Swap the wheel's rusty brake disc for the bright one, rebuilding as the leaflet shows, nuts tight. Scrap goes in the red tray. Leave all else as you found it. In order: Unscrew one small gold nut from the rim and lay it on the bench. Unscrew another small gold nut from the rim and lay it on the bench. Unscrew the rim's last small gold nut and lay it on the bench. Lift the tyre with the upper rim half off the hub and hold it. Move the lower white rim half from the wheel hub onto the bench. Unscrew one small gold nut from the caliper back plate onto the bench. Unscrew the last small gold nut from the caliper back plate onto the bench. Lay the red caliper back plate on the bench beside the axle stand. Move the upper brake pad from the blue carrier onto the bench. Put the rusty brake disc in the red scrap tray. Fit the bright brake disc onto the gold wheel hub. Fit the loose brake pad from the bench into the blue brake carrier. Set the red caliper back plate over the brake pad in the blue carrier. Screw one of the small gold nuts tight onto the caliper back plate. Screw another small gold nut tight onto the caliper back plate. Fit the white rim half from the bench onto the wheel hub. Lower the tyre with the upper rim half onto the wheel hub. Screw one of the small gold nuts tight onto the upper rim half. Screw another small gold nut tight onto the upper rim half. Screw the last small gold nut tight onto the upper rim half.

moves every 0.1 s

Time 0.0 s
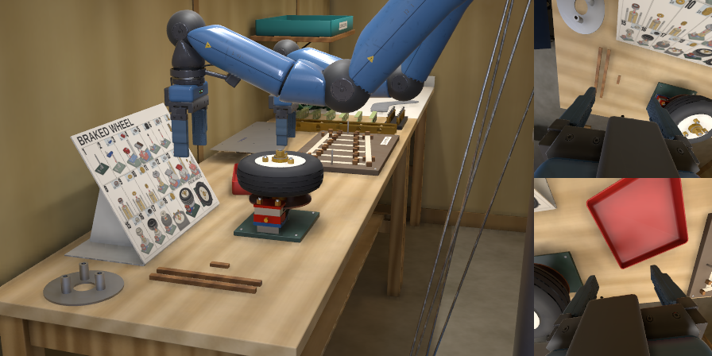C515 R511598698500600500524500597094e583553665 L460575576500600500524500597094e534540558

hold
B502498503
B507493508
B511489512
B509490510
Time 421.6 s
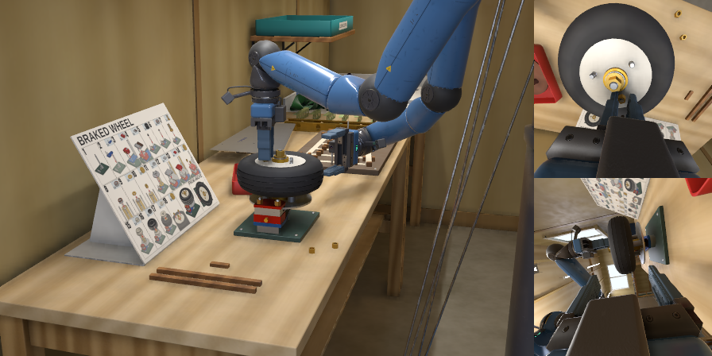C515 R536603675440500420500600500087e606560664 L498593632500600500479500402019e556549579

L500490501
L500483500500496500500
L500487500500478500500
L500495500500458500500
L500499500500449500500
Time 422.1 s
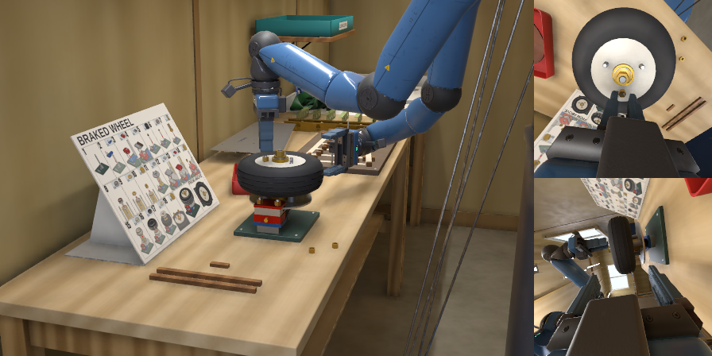C515 R536603675440500420500600500087e606560664 L498588632500600500521500402019e555548580

L500500500500447500500
L500500500500447500500
L500500500500447500500
L500500500500447500500
L500500500500447500500
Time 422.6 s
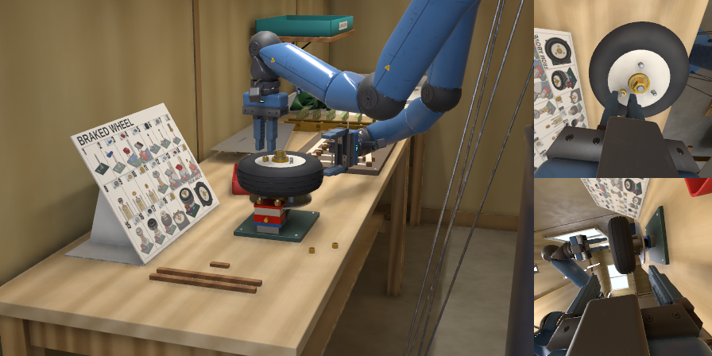C515 R536603675440500420500600500087e606560664 L497588632500600500594500465019e555548580

L500500500500447500500
L500499500500447500500
L500499500500447500500
L500500500500446500500
L500500500500446500500
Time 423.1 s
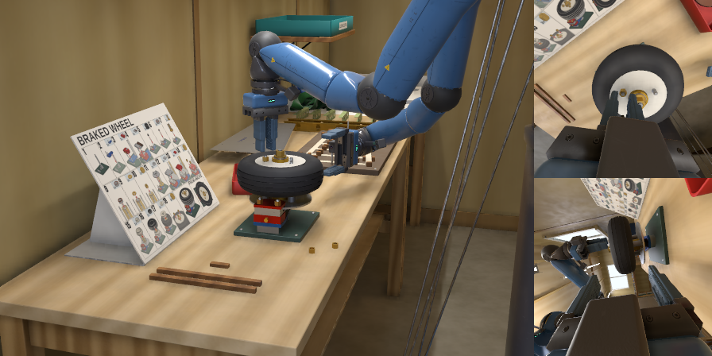C515 R536603675440500420500600500087e606560664 L497588632500600500579500561019e555548580

L500500500500447500500
L501499500501447500500
L501499500501447500500
L500500499500447500500
L500500499500447499500
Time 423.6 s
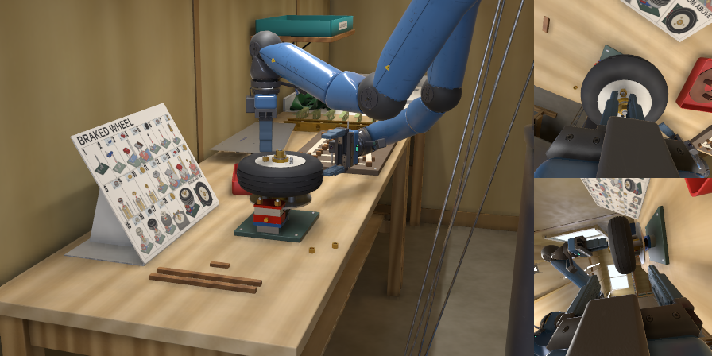C515 R536603675440500420500600500087e606560664 L498588632500600500491500600019e555548580

L500500500500447500500
L500500500500447500500
L500500500500447500500
L500499500500447500500
L500499500500447500500
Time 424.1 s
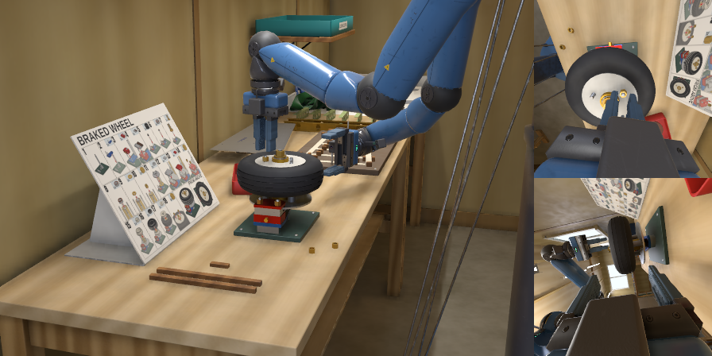C515 R536603675440500420500600500087e606560664 L497588632500600500411500546019e555548580

L500500500501447500500
L500500500500447500500
L501501500500450500500
L501508500500469500500
L500515500500489500500
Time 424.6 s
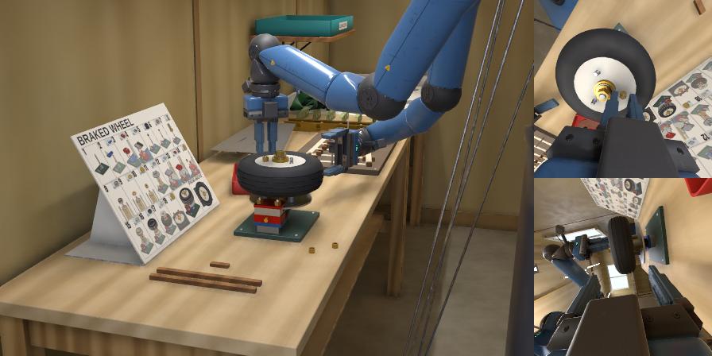C515 R536603675440500420500600500087e606560664 L498591632500600500405500470019e555548579

L500512500
L500506500
hold
hold
L500500499500500500481
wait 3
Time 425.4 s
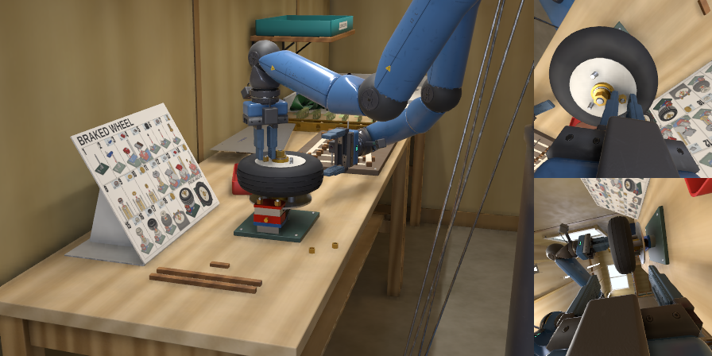C515 R536603675440500420500600500087e606560664 L497593632500600500405500469015e555549579

hold
hold
L500499500500504500500
L500499500500523500500
L500499500500542500500
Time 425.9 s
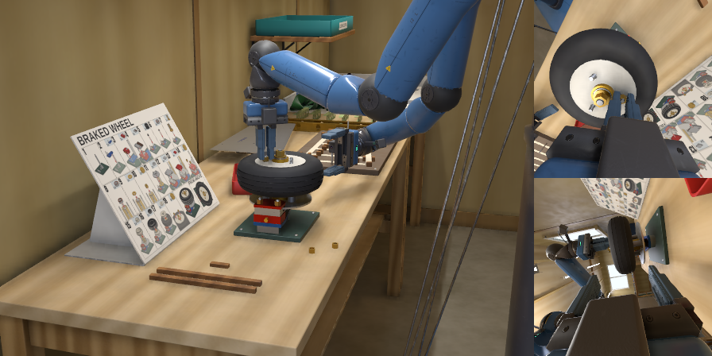C515 R536603675440500420500600500087e606560664 L497593632500600500401500484012e555549579

L501499500500551500500
L501499500500553500500
L501499500500553500500
L501499500500553500500
L501499500500554500500
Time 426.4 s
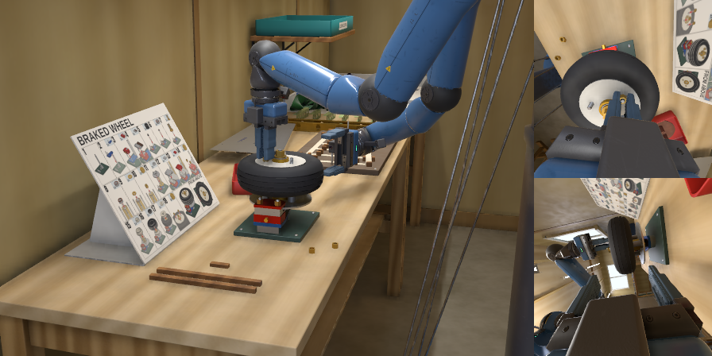C515 R536603675440500420500600500087e606560664 L497593632499600500432500573012e556549579

L501499500500553500500
L501499500500553500500
L501499500500553499500
L501499499500553499500
L501499499500553500500
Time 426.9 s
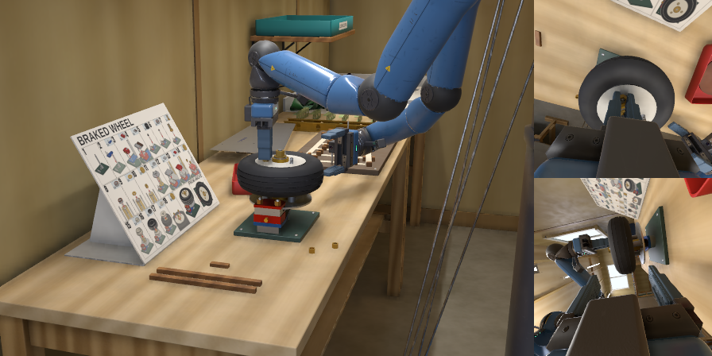C515 R536603675440500420500600500087e606560664 L497593633500600500526500597012e555549579

L501499499500553500500
L501499499500553500500
L501499499500553500500
L501499499499553500500
L501499498499553500500
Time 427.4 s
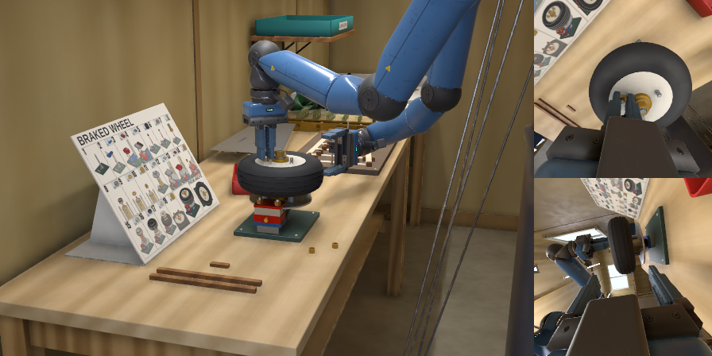C515 R536603675440500420500600500087e606560664 L497593633500600500595500530012e555549579

L501499498500554501500
L500499498500554501500
L500499498499553500500
L500499498499553500500
L500499498500553501500
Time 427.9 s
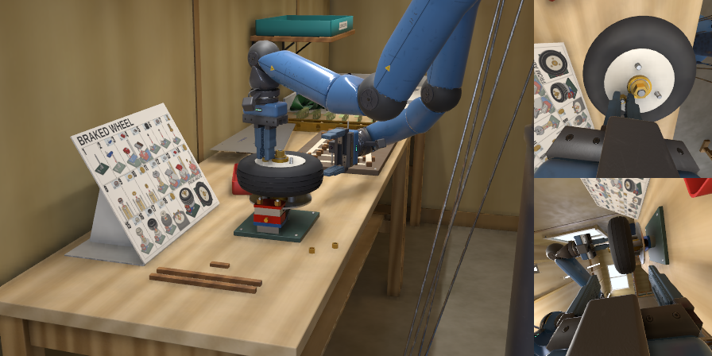C515 R536603675440500420500600500087e606560664 L498594633501600500576500435012e555549579

L500499498500553501500
L500499499500553501500
L500499499500553501500
L500499499500550501500
L499499499500531500500
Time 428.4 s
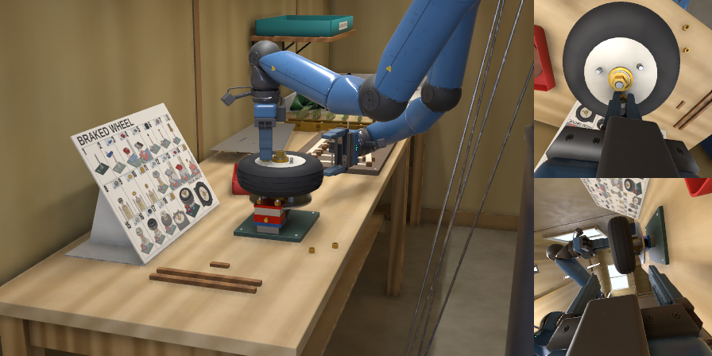C515 R536603675440500420500600500087e606560664 L497594632500600501489501401012e556549579

L501499499499511500500
hold
hold
L501499498500501499510
L501499498500500499507
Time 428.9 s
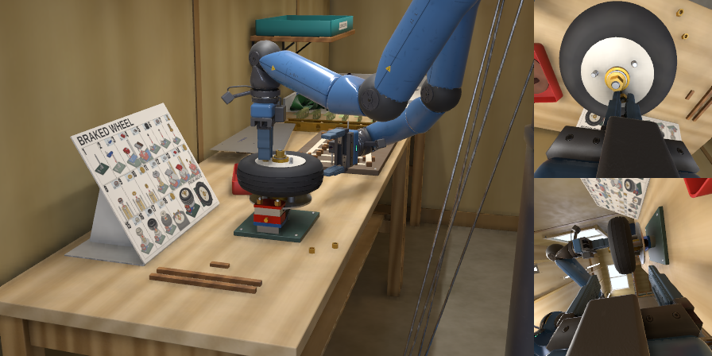C515 R536603675440500420500600500087e606560664 L497593633500600501478501402012e556549579

hold
hold
hold
hold
L500498500
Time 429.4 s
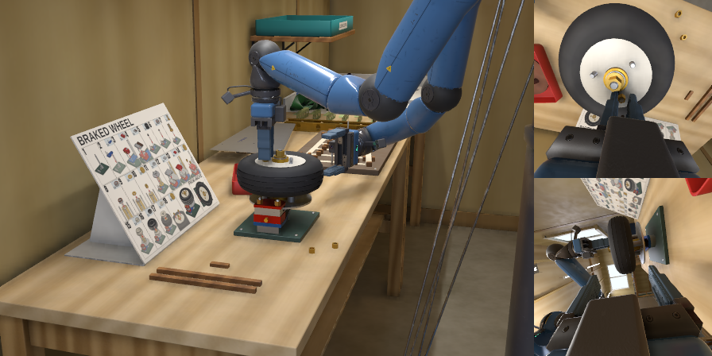C515 R536603674440500420500600500087e606560664 L498593632500600500479500402019e556549579

L500490501
L500483501500497500500
L500487500500478500500
L500495500500458500500
L500500500500449500500
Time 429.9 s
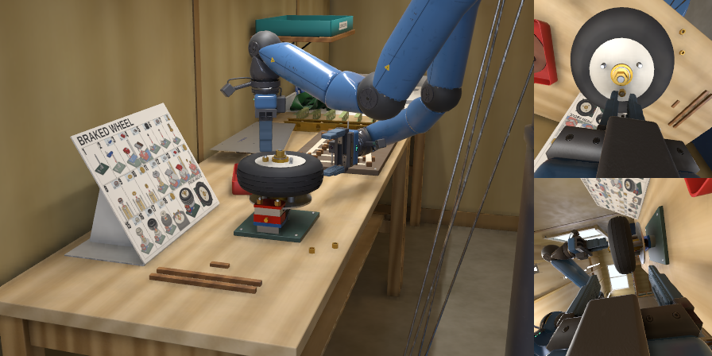C515 R536603675440500420500600500087e606560664 L497588632500600500511500401019e555548580

L500500500500447500500
L500500500500447500500
L500500500500447500500
L501500500500446500500
L501500500500446500500
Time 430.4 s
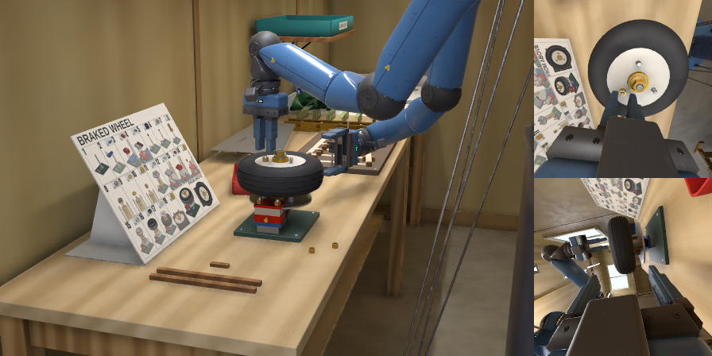C515 R536603675440500420500600500087e606560664 L498588632500600500590501457019e555548580

L500500500500447500500
L500499500500447499500
L500499500500447499500
L500500499500447500500
L500500499500447500500
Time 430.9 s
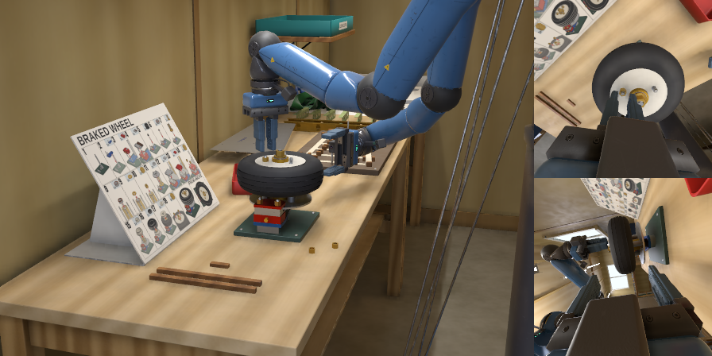C515 R536603675440500420500600500087e606560664 L498588632500600500585500553019e555548580

L500500500500447500500
L500499500500447500500
L500499500500447500500
L500500500500447500500
L500500500500447500500
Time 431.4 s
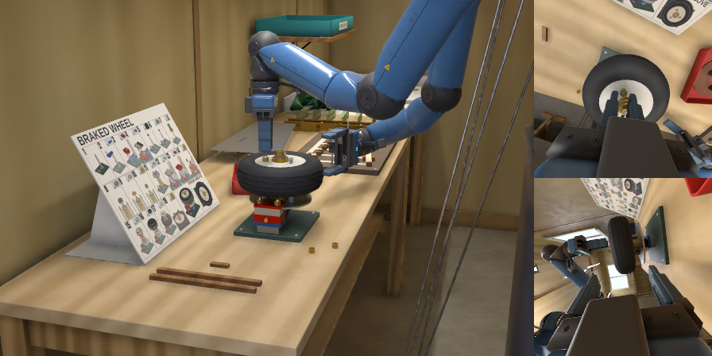C515 R536603675440500420500600500087e606560664 L497588632500600500501500600019e555548580

L500500500500447500500
L500499500500447500500
L501499500500447500500
L501500500500447500500
L500500500500447500500
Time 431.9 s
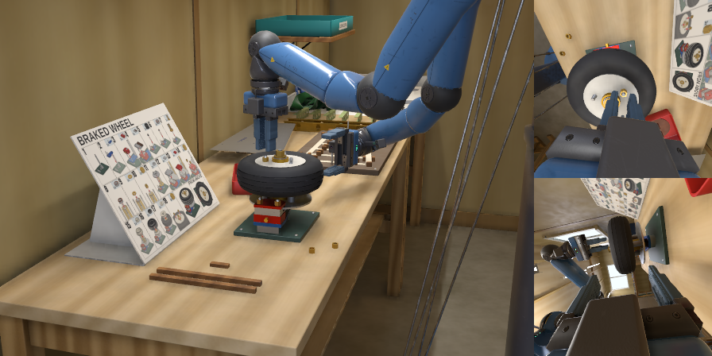C515 R536603675440500420500600500087e606560664 L498588632500600500416500554019e555548580

L500500500500447501500
L500500500500447501500
L500501500500450500500
L500508500500469500500
L500514500500489500500
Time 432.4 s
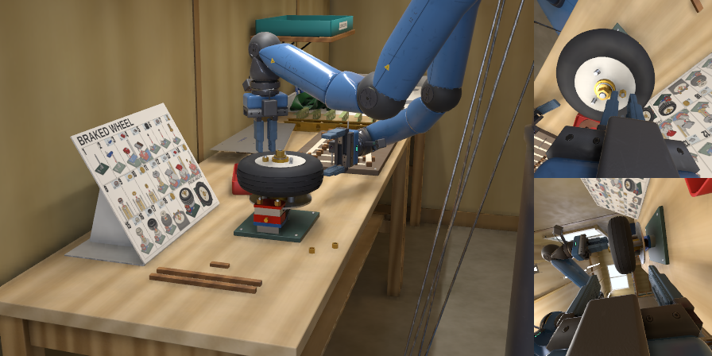C515 R536603675440500420500600500087e606560664 L497590632500600500404500471019e555548580

L501512499
L500506500
L500502500
hold
L500500500500500500481
hold
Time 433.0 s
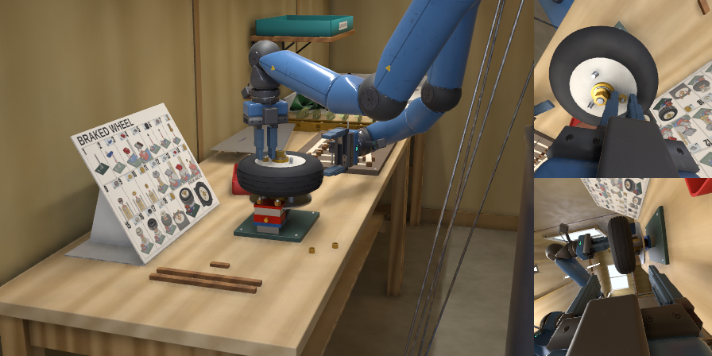C515 R536603675440500420500600500087e606560664 L497593632500600500405500469019e555549579

hold
hold
hold
L501499499
L501499499500504500500
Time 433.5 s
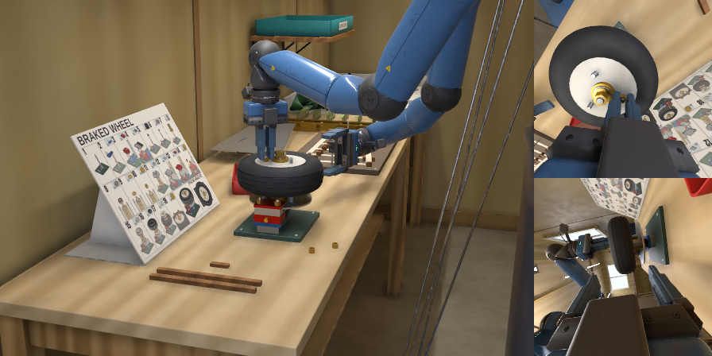C515 R536603675440500420500600500087e606560664 L497593632500600500405500470012e555549579

L501499500500523500500
L501499500500542500500
L501499500500551500500
L501499499500553500500
L501499499500553500500
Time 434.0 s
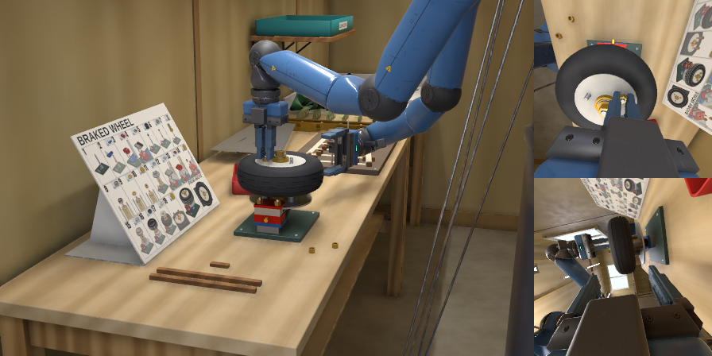C515 R536603675440500420500600500087e606560664 L497593632499600500413499550012e556549579

L501499499500553499500
L501499499500554500500
L501499499500554500500
L501499499500553500500
L501499499500553500500
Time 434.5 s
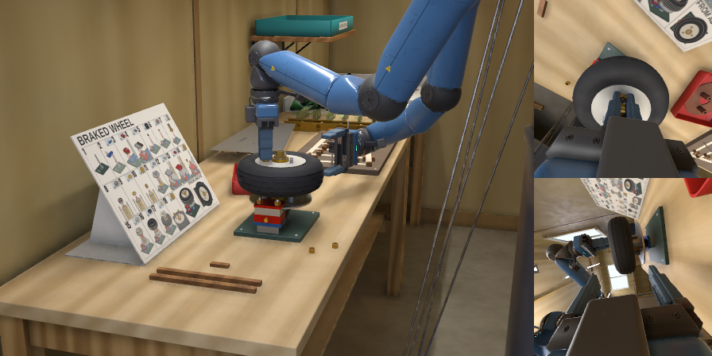C515 R536603675440500420500600500087e606560664 L497594633500600501496499600012e556549579

L501499499499553500500
L501499499499553500500
L502499499500553500500
L501499498500554500500
L501499498499554500500
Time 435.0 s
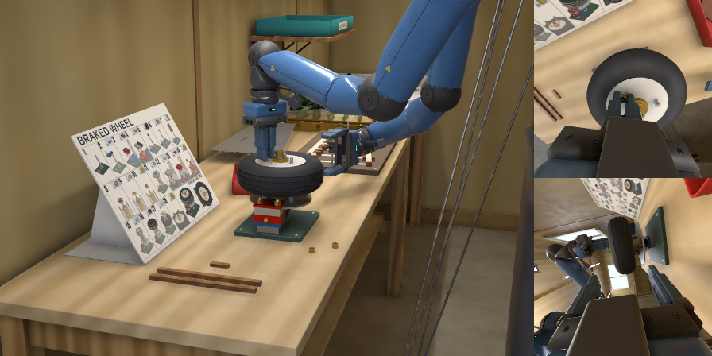C515 R536603675440500420500600500087e606560664 L497593633500600501582499557012e556549579

L501499498499553501500
L501499498499553501500
L501499498499553501500
L500499498500553500500
L500499498500554500500
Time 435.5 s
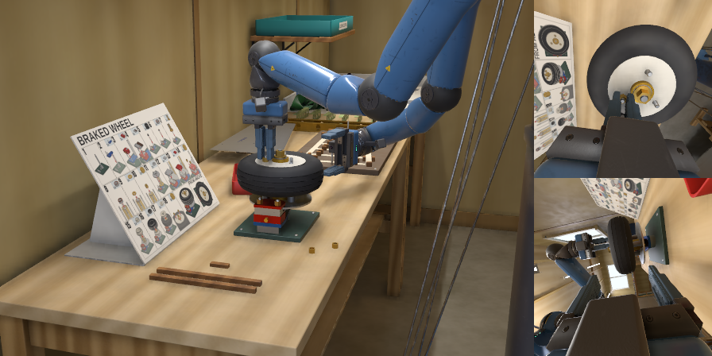C515 R536603675440500420500600500087e606560664 L497594633501600501592500461012e555549579

L500499498499554501500
L501499498499553501500
L500499498500553501500
L500499498500550501500
L500499498500532500500
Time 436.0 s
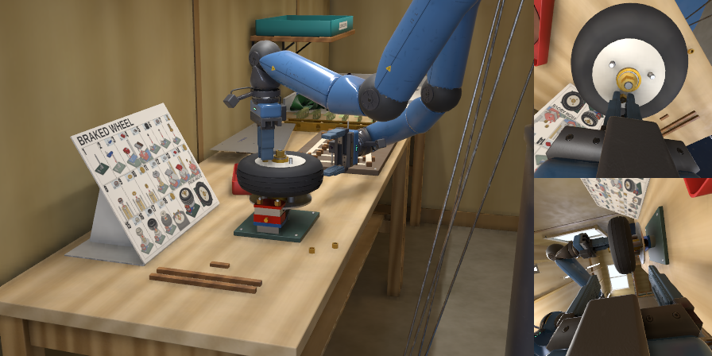C515 R536603675440500420500600500087e606560664 L497594633500600501523501403012e556549579

L500499498499512500500
hold
hold
L501499497499520500500
L501499497499536500500
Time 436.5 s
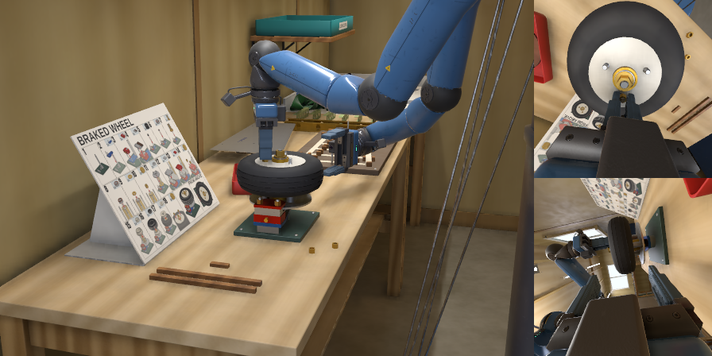C515 R536603675440500420500600500087e606560664 L497593633500600500500500400013e555549579

L501499497500527500500
L501499497500510500500
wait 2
L501499497499500500510
L501499497499500500505
hold
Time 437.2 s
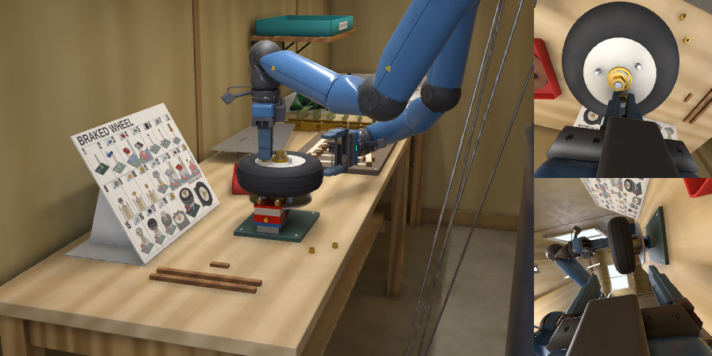C515 R536603675440500420500600500087e606560664 L497593633499600501484501401013e556549579

hold
L500499498
hold
hold
hold
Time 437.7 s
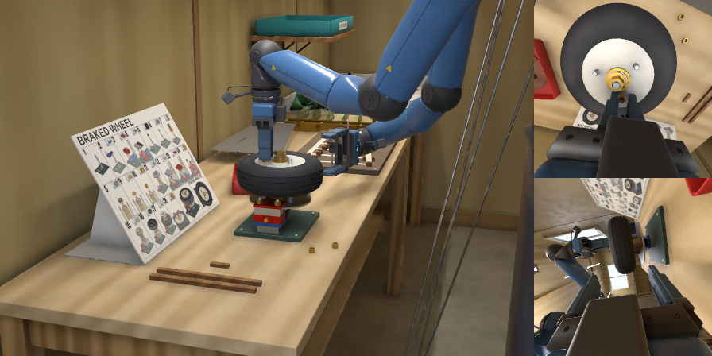C515 R536603675440500420500600500087e606560664 L498593632500600500484500401019e556549579

hold
hold
hold
hold
L500491499
L501482498500498500504
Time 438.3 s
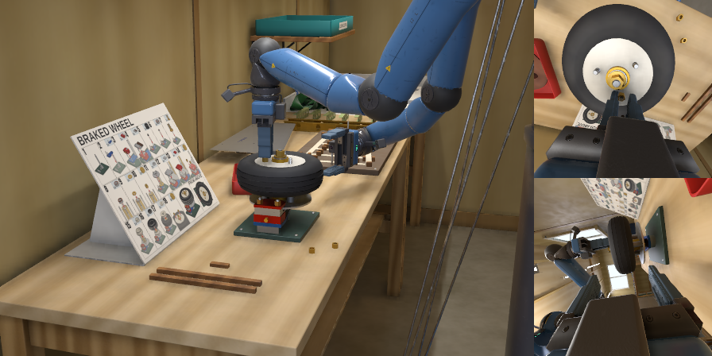C515 R536603675440500420500600500087e606560664 L497591632500600500484500401018e555549579

L505481495500490500500
L511485491501479500500
L517492485503469502500
L522497479505462503500
L526501475505458502500
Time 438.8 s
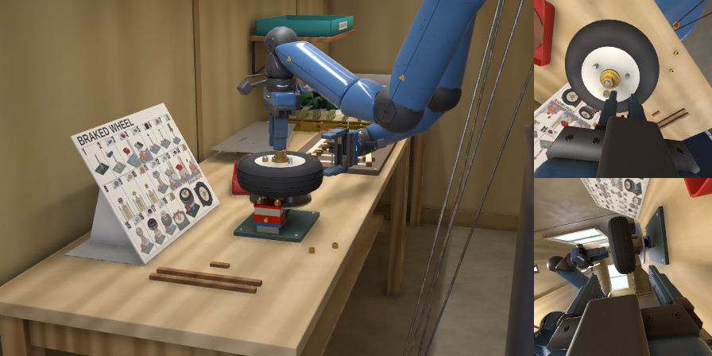C515 R536603675440500420500600500087e606560664 L506585624495600505536506407023e562553573

L527503475505456501500
L526505476504455499500
L524507477503454498500
L523509478502454497500
L522511479502454495500
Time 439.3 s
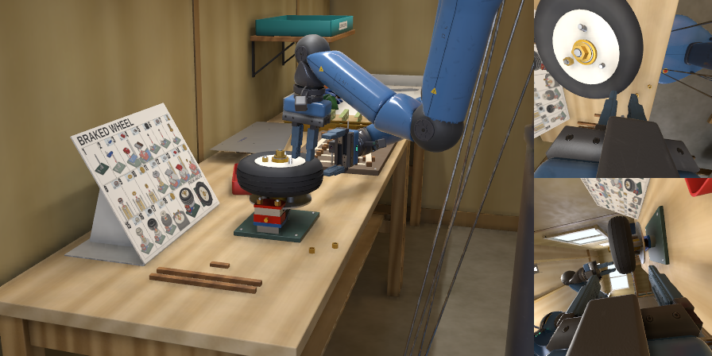C515 R536603675440500420500600500087e606560664 L519589611493600506594509467023e577559559

L521513480501454495500
L520515481499454495500
L520520481498454494500
L519525482498454495500
L518531483498455497500
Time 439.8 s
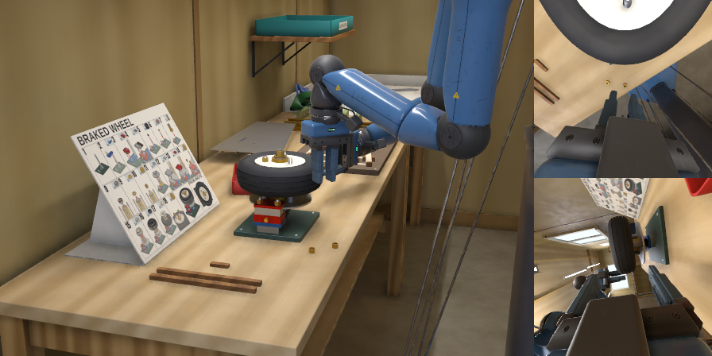C515 R536603675440500420500600500087e606560664 L530600601499600500586500551023e587561550

L517537484499456499500
L513539488500458500500
L508538492501462500500
L505533495501469500500
L503528497500476500500
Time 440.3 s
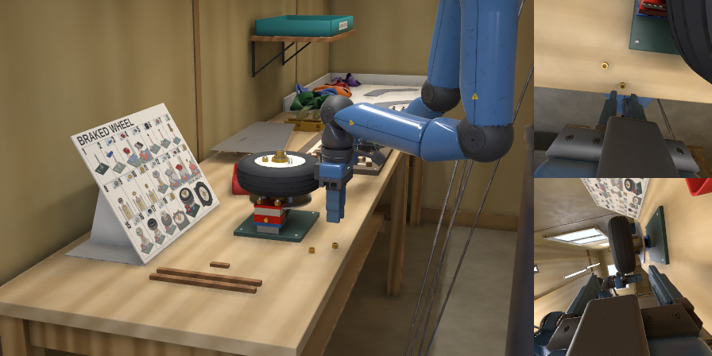C515 R536603675440500420500600500087e606560664 L535620596500600500533500594023e595560543

L501521499500482500500
L500514500500488500500
L500507501500494500500
hold
L500499500
hold
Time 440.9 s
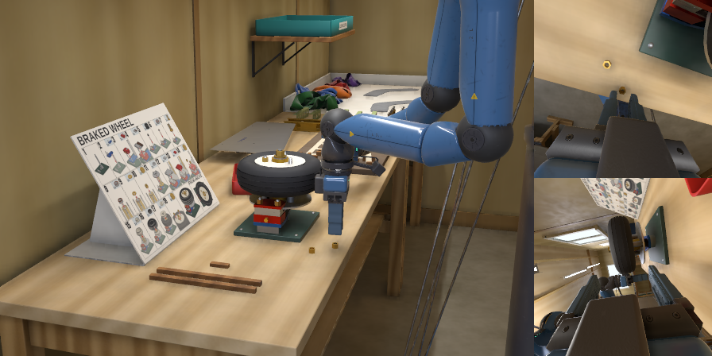C515 R536603675440500420500600500087e606560664 L536626596500600500519500598023e595560543

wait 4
L499500500
hold
hold
hold
L500502500500509500500
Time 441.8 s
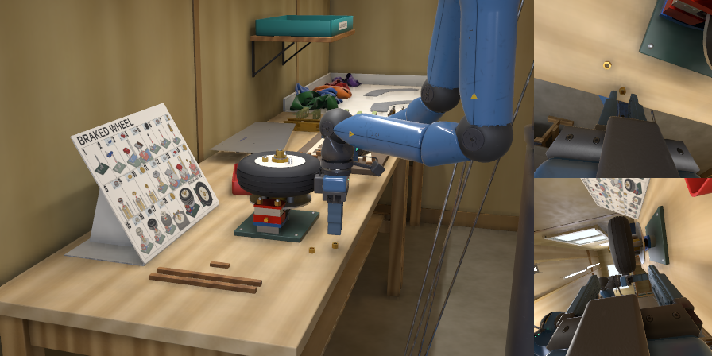C515 R536603675440500420500600500087e606560664 L535626596500600500519500598023e595560543

L500505500500518500500
L500507500500524500500
L500508499500527500500
L500508499500526500500
L500509500500520500500
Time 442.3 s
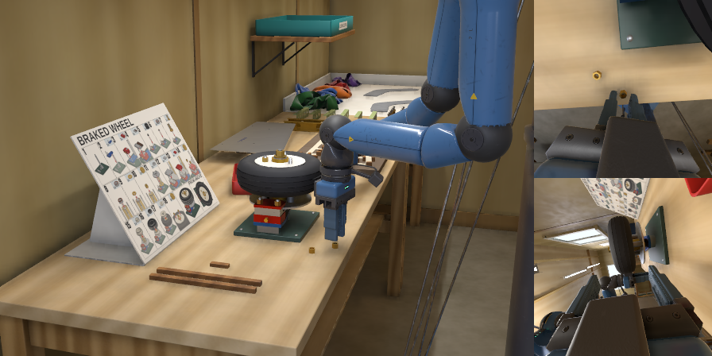C515 R536603675440500420500600500087e606560664 L535630596500600500558500581023e595560543

L500511500500511500500
L500511500
L500507500
L500502500500500500477
hold
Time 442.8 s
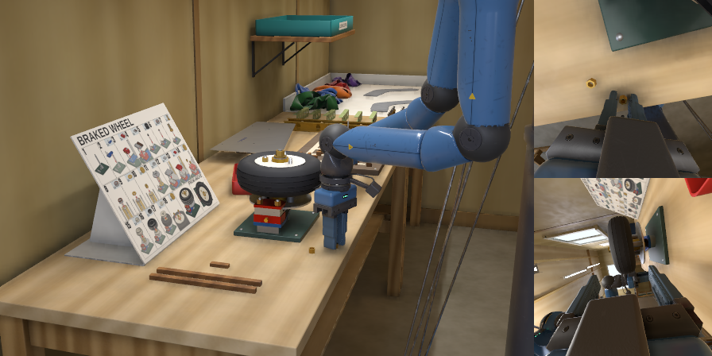C515 R536603675440500420500600500087e606560664 L535634596500600500566500575023e594560544

hold
hold
hold
hold
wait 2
L500491500500497500500
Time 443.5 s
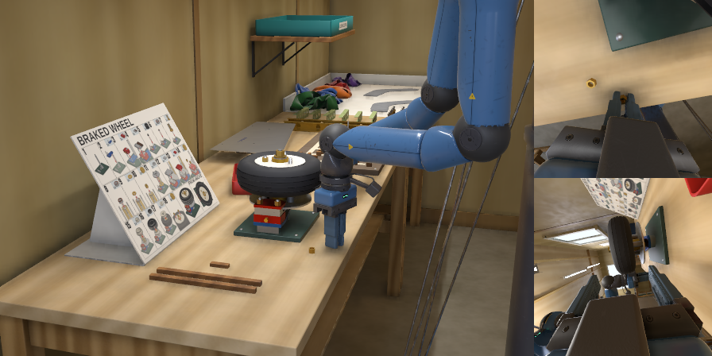C515 R536603675440500420500600500087e606560664 L535633596500600500566500575012e594560544

L500481500500493500500
L500474501500487500500
L499468502500480500500
L497461505500473500500
L495457509500468500500
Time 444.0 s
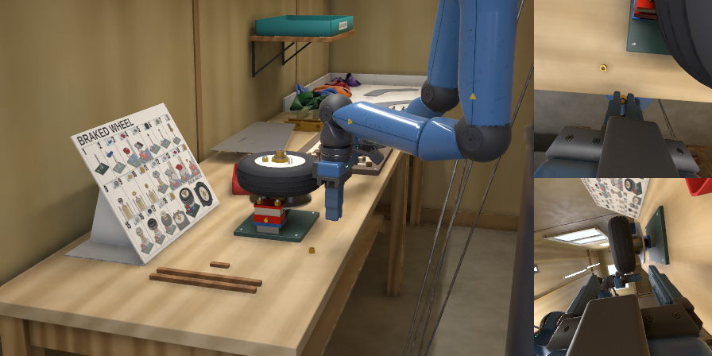C515 R536603675440500420500600500087e606560664 L534616597500600500534500594012e594560544

L492455514500464500500
L490456518500461500500
L487461523501458500500
L485467526503457501500
L484473527504456502500
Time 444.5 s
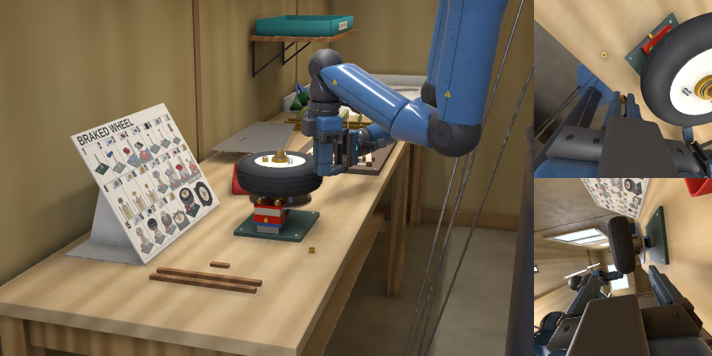C515 R536603675440500420500600500087e606560664 L528595609498600502459497591012e584561553

L484478528505456502500
L484483529506456501500
L483486531505456500500
L481488533504456498500
L480491535503457497500
